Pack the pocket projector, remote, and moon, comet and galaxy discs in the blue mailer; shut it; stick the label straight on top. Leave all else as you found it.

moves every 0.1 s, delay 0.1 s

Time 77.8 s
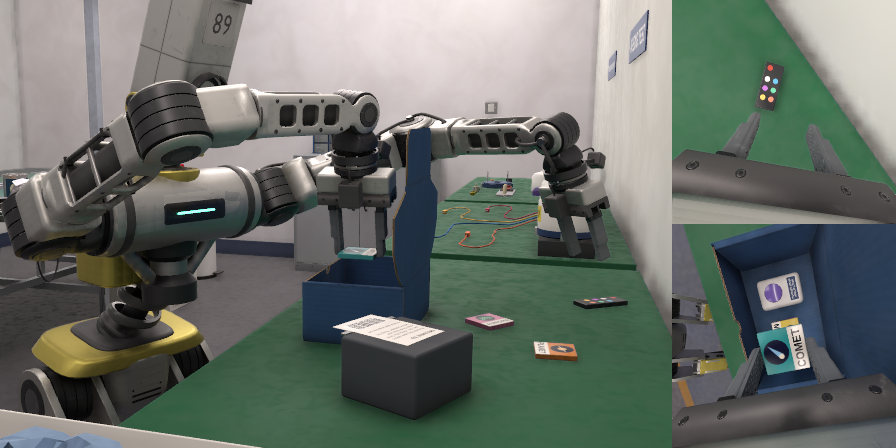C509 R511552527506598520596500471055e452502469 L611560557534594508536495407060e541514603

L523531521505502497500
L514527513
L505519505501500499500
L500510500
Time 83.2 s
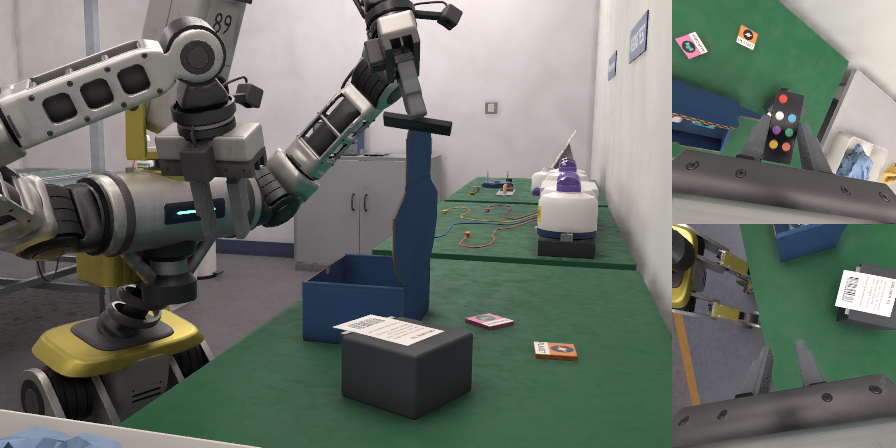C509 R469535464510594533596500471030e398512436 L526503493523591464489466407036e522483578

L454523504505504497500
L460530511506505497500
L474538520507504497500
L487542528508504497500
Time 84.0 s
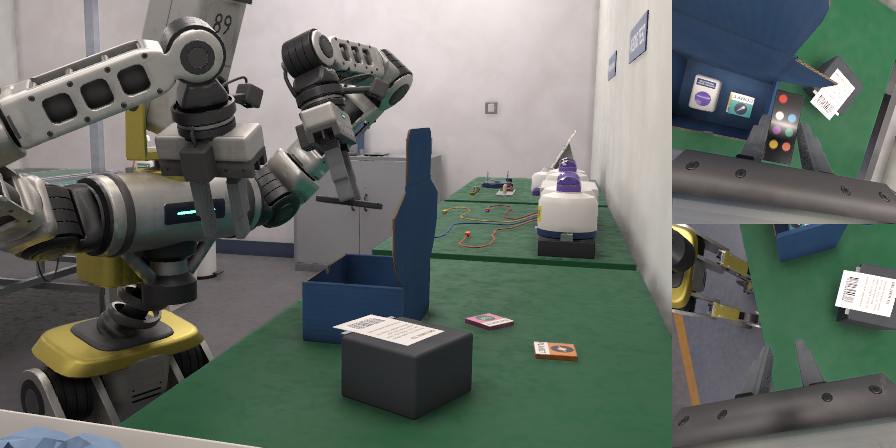C509 R469535464510594533596500471030e398512436 L507532510529593479476486404036e523484585

L509541533508503497500
L508537530508503497500
L506527522506502498500
L504517514504501499500
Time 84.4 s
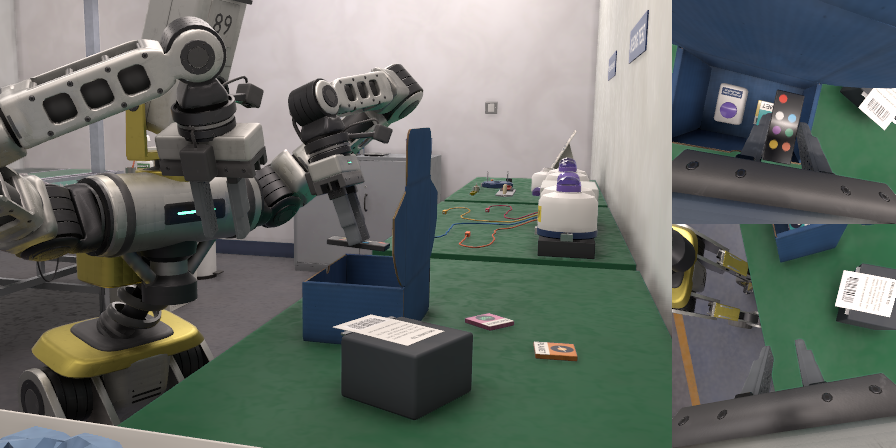C509 R469535464510594533596500471030e398512436 L511549523532594488472498404036e528489592

L502508507
hold
hold
hold
L500506501
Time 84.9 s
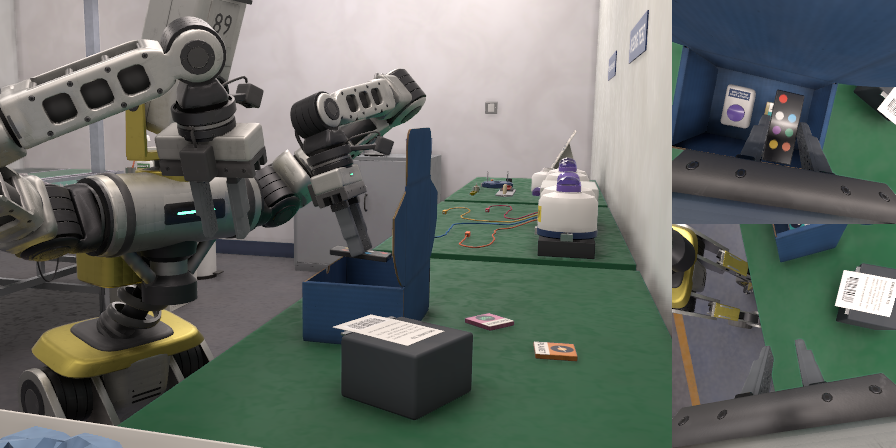C509 R469535464510594533596500471030e398512436 L512552526533594490471500404036e530491593

L501515502e501501500
L502528503
L502537504
L501540503
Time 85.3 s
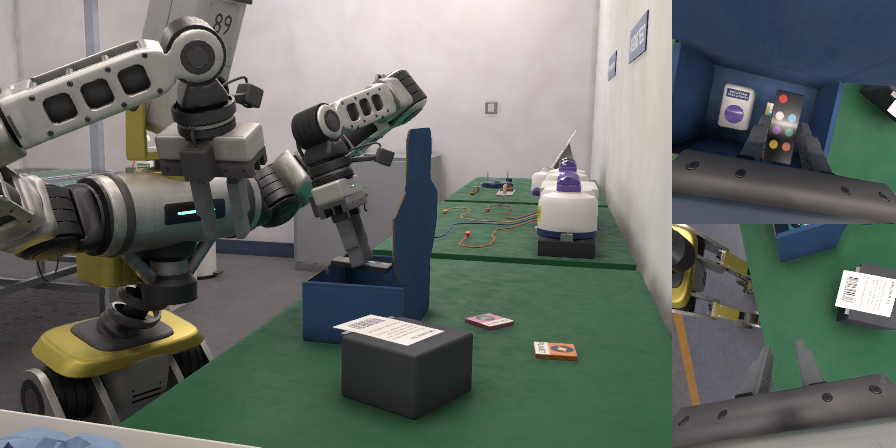C509 R469535464510594533596500471030e398512436 L512558527533594490471500404036e531492592

L501536501
L500526500
L500515500
L500506500
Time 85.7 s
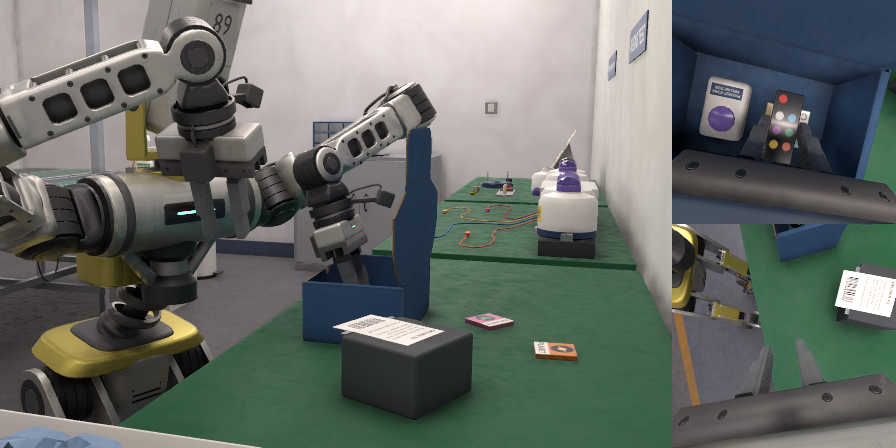C509 R469535464510594533596500471030e398512436 L512573527533594491471500404036e535498588

L500501500500500500513
hold
hold
hold
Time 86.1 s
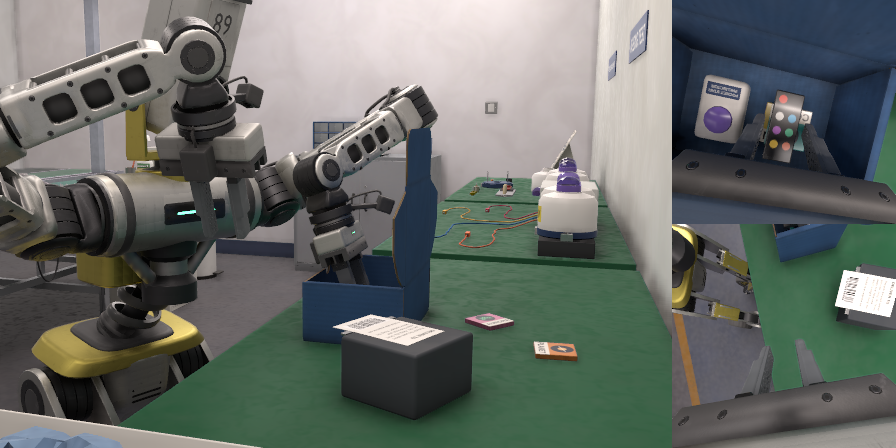C509 R469535464510594533596500471030e398512436 L512574527533594490471500404049e535499587

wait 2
L500493500e497494503
L500484500
L500471500
L500460500
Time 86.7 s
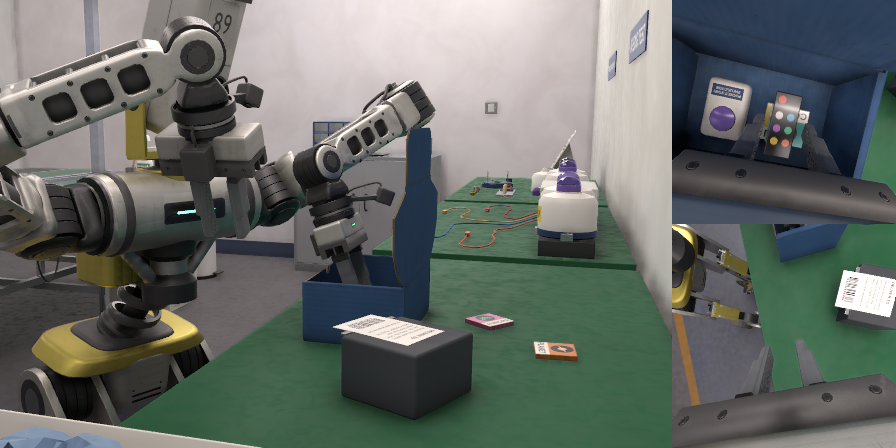C509 R469535464510594533596500471030e398512436 L512570527533594491471500404049e534497589

L500454500
L500455500e489487513
L500466500e490489509
L500478500
